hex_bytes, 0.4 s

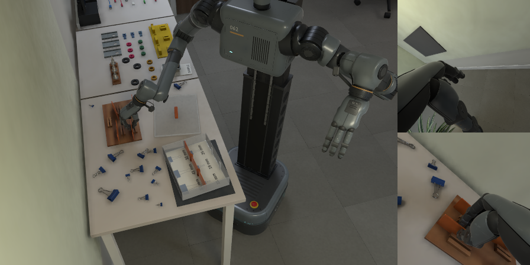R -355 1331 1249, -1 100 0, -96 0 -29, 0, tips 17 39 123, 24 54 124, 6 53 124, -13 41 65. L 386 881 768, 0 100 0, 53 0 85, 96, tips 17 13 122, 29 -106 123, 6 -107 125, -18 -107 121. Base. Camera 1383, -2 74 67, 100 3 0

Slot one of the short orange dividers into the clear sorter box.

7FF8046F0800800800FFF80D8697BE7FF7CF7E68007C87DA7FF8017E2800800800800800800000800800800800800800800800800800800800800800800
